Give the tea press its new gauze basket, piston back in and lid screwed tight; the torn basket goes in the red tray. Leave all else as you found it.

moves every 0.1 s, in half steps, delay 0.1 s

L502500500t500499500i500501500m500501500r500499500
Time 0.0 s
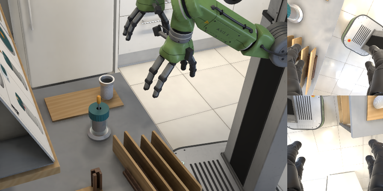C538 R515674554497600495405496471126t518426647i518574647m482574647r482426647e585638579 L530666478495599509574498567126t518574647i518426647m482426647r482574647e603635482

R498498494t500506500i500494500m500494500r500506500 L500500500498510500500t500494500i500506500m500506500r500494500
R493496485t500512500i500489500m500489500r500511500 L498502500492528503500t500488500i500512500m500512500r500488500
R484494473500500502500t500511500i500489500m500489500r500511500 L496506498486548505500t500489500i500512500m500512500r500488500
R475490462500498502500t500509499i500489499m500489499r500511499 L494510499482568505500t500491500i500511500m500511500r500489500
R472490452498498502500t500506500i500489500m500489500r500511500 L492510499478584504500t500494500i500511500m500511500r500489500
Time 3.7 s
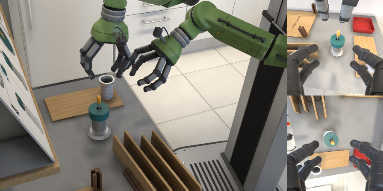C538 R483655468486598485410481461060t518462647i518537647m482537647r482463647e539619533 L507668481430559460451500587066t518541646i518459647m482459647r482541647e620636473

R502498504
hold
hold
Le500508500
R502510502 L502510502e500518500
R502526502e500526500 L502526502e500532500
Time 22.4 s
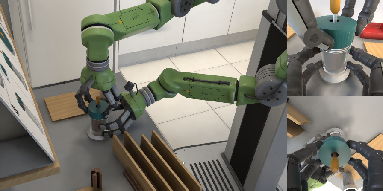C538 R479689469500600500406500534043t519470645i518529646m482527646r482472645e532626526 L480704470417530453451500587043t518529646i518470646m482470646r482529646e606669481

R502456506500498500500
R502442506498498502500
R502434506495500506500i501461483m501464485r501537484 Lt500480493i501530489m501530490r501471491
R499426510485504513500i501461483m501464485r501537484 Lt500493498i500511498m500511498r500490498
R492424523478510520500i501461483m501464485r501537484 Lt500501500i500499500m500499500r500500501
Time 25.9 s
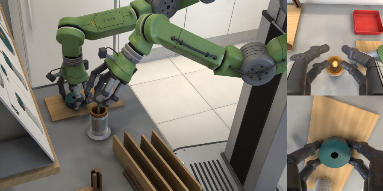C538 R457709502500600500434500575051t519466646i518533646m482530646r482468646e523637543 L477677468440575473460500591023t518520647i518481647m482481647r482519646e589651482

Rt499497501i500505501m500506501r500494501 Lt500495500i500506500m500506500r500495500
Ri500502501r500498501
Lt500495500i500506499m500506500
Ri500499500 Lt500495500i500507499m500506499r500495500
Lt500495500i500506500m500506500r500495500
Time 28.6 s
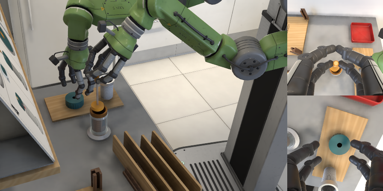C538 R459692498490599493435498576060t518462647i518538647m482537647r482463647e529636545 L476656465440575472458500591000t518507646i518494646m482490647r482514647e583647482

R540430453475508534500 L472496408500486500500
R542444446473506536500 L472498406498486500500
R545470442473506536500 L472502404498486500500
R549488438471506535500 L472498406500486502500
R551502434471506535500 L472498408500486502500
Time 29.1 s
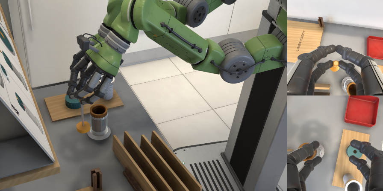C538 R470677483457586472441496580060t518462647i518538647m482537647r482463647e548647550 L469655439444575465447500585000t518507646i518494646m482490647r482514647e571646476

R549506436471504535500 L475500414498488502500
R540508449476502526500 L480500431498490502500
R529506463483502517500 L486500453498492502500
R517504483489502511500 L494498476
Lt500499499i500503498
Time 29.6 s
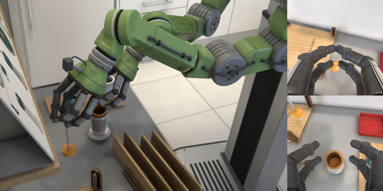C538 R479678469438566459444499583060t518462647i518538647m482537647r482463647e561658555 L463656420447575460439500579000t518507646i518494646m482490647r482514647e562643468

R502498502
L502498504500500500500
Lt500498499i500503499
hold
hold
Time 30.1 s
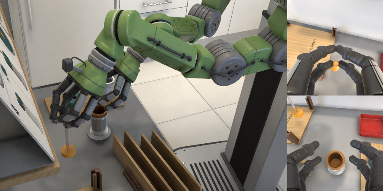C538 R479678469437565458444500583060t518462647i518538647m482537647r482463647e562659556 L463655420447575460439500579000t518508646i518494645m482490647r482514647e562642468

R496520498
R494540495
R494542497502500500500 L500498502
R498534500t500503500i500497500m500497500r500503500
R502520502t500505500i500495500m500495500r500505500
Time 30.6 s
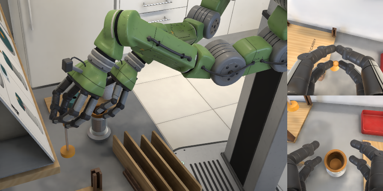C538 R478686468437566458444499583060t518462647i518538647m482537647r482463647e562660555 L463656420447575460439500579000t518508646i518494646m482490647r482514647e562642468

R504508502t500505500i500495500m500495500r500505500
Rt500505500i500495500m500495500r500505500
Rt500504499i500495499m500494499r500505499
R500498502t500512497i500483496m500482496r500517496
Rt500519494i500473491m500471490r500528491
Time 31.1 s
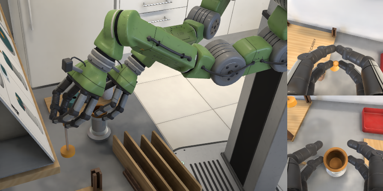C538 R478688468437566458444499583041t518471646i518528646m482532647r482469646e562661556 L463655420447575460439500579000t518508646i518494646m482490647r482514647e562642468

Rt500515495i500477493m500472491r500526492
R502492502t500492502i500511503m500499500r500500501
R502472502
R502448502t500487504
R502432502m500498500r500502499
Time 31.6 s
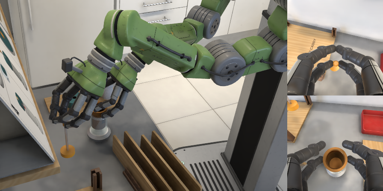C538 R478684468437565458444499583036t518473646i518525646m482532647r482468647e562660555 L463656420447575460439500579000t518508646i518494646m482490647r482514647e562642468

R498426502m500497500r500503499
R477432510500504500500
R451444520500508500500m500496500r500504499
R424470528500512500500
R407492536500516500500
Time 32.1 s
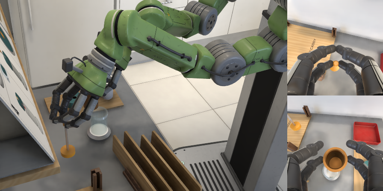C538 R468667472435565462449500586043t518471646i518530646m482532647r482468647e555654551 L463655420447575460439500579000t518508646i518494646m482490647r482514647e562642468

R401502538500518500500m500495499r500505499
R401504540500518500500
R399502540500518502500
R399502538498518502500m500495499r500505499
R400508534498516502500m500494498r500506499
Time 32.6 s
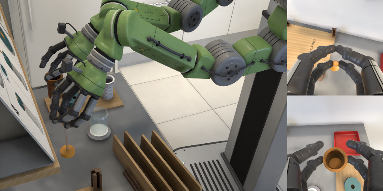C538 R442668481430566472462499593043t518471646i518530646m482532647r482468647e544650547 L463655420447575460439500579000t518508646i518494646m482490647r482514647e562642468

R402518528500516502500
R407536512500512500500
R417552495500506500500m500494499r500507499
R441550487498502502500
R463538487m500493499
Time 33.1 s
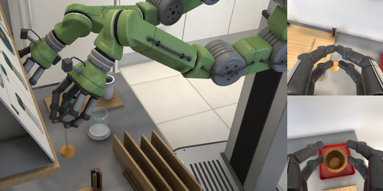C538 R415678484428566479472500596043t518471646i518530646m482531646r482469647e525640540 L463656420447575460439500579000t518508646i518494646m482490647r482514647e562642468

R485520493
R500506500r500508499
hold
hold
Rm500492499
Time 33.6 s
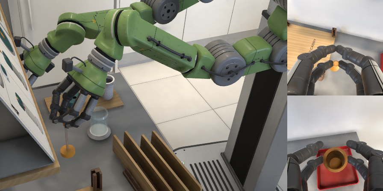C538 R413681483427565479472500596043t518471646i518530646m482531646r482469647e523639540 L463655420447575460439500579000t518508646i518494646m482490647r482514647e562642468

R502502500r500508498
R502514502500502500500r500509498
R504530502
R504540502m500491499
R502544502
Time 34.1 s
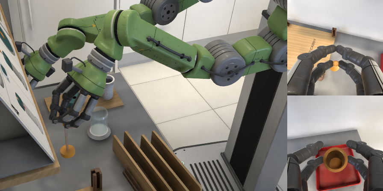C538 R413688482427565480473500596043t518471646i518530646m482531647r482469647e523640539 L463655420447575460439500579000t518508646i518494646m482490647r482514647e562642468

R502536504
R502522504t500497500i500503500m500493499r500506498
R502508502t500491500i500509500m500499499r500500499
Rt500489500i500511500m500504499r500495499
R504502504m500506499r500494499
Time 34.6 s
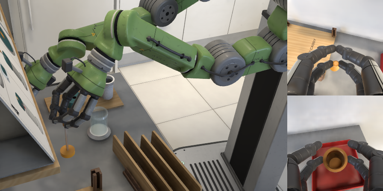C538 R413693482427565479473500596053t518465646i518534646m482532647r482468646e522641539 L463656420447575460439500579000t518508646i518494646m482490647r482514647e562642468

Rm500507500r500493500
Rm500506500r500494500
Rm500505500r500496501
R502496502m500503500
hold
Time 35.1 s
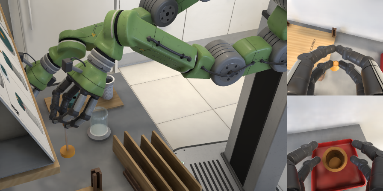C538 R413694483427565479473500596065t518459646i518541646m482540646r482460646e522641539 L463656420447575460439500579000t518508646i518494646m482490647r482514647e562642468

hold
hold
R508470503
R517442507
R537428515
R560430525502498498500t500502500i500498500m500498500r500502500
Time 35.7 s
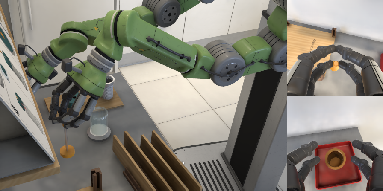C538 R417684484427565479473500596066t518459646i518541646m482541646r482459647e527643541 L463656420447575460439500579000t518508646i518494646m482490647r482514647e562642468

R581452535502498496500t500506500i500492500m500492500r500508500
R594480542502498496500t500502500i500498500m500498500r500502500
R600498546502498496500t500507500i500491499m500491499r500509499
R600500546501496494500t500498500i500502500m500502500r500498500
R600502546503496494500
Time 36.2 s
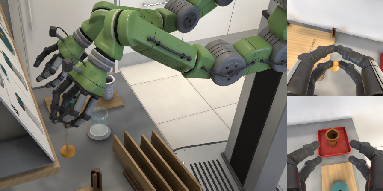C538 R439678493429567478470500595054t518465646i518534646m482535646r482466646e542652551 L463655420447575460439500579000t518508646i518494646m482490647r482514647e562642468

R600502546503498494500
R600502546503498494500
R600502544503498494500
R600510544501498494500
R596516542501498494500
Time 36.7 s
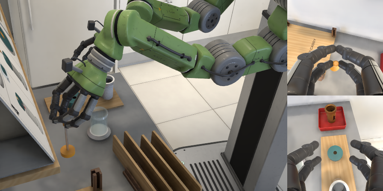C538 R467678505433571477467500594061t518461646i518538646m482538646r482462647e563659565 L463655420447575460439500579000t518508646i518494646m482490647r482514647e562642468

R577518534502498496500
R552518524502498496500
R527514514
R510504505
hold
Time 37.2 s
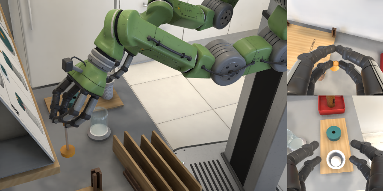C538 R481682512436573476466500594061t518461646i518538646m482538646r482462647e576661576 L463655420447575460439500579000t518508646i518494646m482490647r482514647e561642467

hold
R502500502
R500504502
R496522500
R494540499
R494542500502500500500
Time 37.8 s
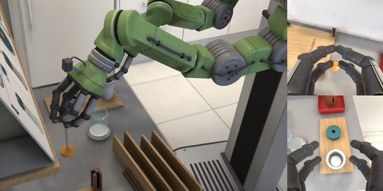C538 R481685512436574477466500594061t518461646i518538646m482538646r482462647e576662576 L463655420447575460439500579000t518508646i518494646m482490647r482514647e561642468

R498536502t500503500i500497500m500497500r500503500
R502522502t500505500i500495500m500495500r500505500
hold
R502500500t500505500i500495500m500495500r500505500
Rt500505500i500496500m500496500r500504500
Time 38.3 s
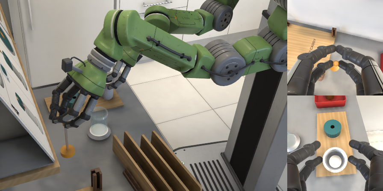C538 R480692512436574477466499594052t518466646i518534646m482534646r482466647e576663576 L463655420447575460439500579000t518508646i518494646m482490647r482514647e562642468

Rt500507499i500490498m500490498r500510498
Rt500515496i500477494m500477494r500524493
Rt500522493i500468488m500465488r500535487
R502494502t500496501i500506502m500499500r500501500
R502474502t500488504m500499501r500500501e498486498 Le498502500
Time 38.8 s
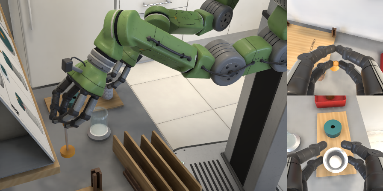C538 R480693512436574477466499594015t518482643i518513641m482531646r482470646e576663576 L463656420447575460439500579000t518508646i518494646m482490647r482514647e561642468

R502450500
R500426496
R497412488500498500500m500497500r500503500
R487418465500494500500m500496499
R477438442500490500500
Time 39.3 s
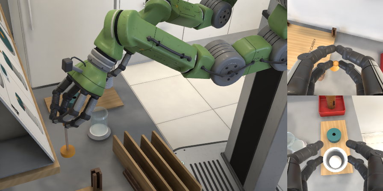C538 R480678510436574477465500594043t518470647i518529646m482532647r482468647e573659573 L463655420447575460439500579000t518508646i518494646m482490647r482514647e561643467

R471464422500488500500r500504499
R469486412500486500500m500496499
R466494410498484500500r500505499
R468496410498484500500m500495499r500505499
R469496412498486500500
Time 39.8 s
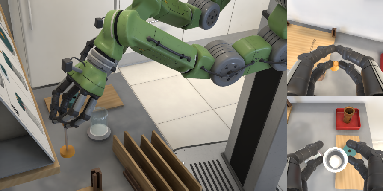C538 R471669489440574470455499589044t518470647i518530647m482532647r482468647e559653558 L463656420447575460439500579000t518508646i518494646m482490647r482514647e561643467

R469496418498486500500r500506499
R476496434498488500500m500494499
R484498455498492502500
R494500478r500506499
R500500496m500493499r500507499
